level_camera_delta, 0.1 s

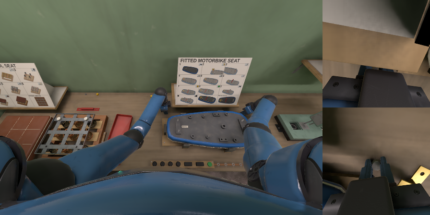R 614 786 434, -5 98 17, 97 0 26, 21. L 36 787 457, 18 98 0, -1 0 -100, 20. Base. Head 0 58. Camera 803, 0 85 53, 100 0 0

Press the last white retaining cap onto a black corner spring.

R500479497500500500480 L495480495500492500480 B500500500
